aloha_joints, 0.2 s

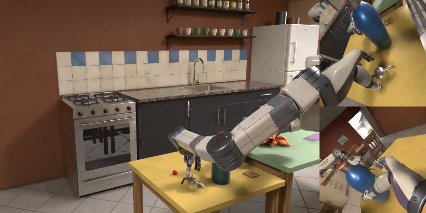R joints 27 35 -53 81 136 -37 -18, 499 -22 152, -34 92 -21, 94 35 0, 96, tips 15 -12 123, 21 105 124, 3 107 126, -13 107 122, -28 104 102. L joints 39 41 -51 80 87 -65 -63, 537 192 88, 0 0 -100, -13 99 0, 83, tips 15 3 125, 24 -93 126, 6 -97 125, -10 -40 66, -21 -39 60. Torso joints 762. Base. Camera -151 1212 641, 64 -74 -20, -76 -65 -1
[0.688, 0.708, -0.891, 1.399, 1.519, -1.129, -1.101, 0.86, 0.015, 0.003, 0.125, 0.024, -0.093, 0.126, 0.006, -0.097, 0.125, -0.010, -0.040, 0.066, -0.021, -0.039, 0.060, 0.467, 0.608, -0.925, 1.421, 2.381, -0.638, -0.320, 1.00, 0.015, -0.012, 0.123, 0.021, 0.105, 0.124, 0.003, 0.107, 0.126, -0.013, 0.107, 0.122, -0.028, 0.104, 0.102, 0.762, 0.000, 0.000, 0.000]

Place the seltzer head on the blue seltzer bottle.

[0.671, 0.683, -0.896, 1.345, 1.518, -1.112, -1.149, 0.79, 0.015, 0.000, 0.124, 0.024, -0.091, 0.125, 0.006, -0.092, 0.125, -0.010, -0.040, 0.066, -0.021, -0.039, 0.059, 0.454, 0.578, -0.944, 1.440, 2.351, -0.591, -0.311, 1.00, 0.015, -0.012, 0.123, 0.021, 0.105, 0.124, 0.004, 0.107, 0.126, -0.013, 0.107, 0.121, -0.028, 0.104, 0.102, 0.762, 0.000, 0.000, 0.000]
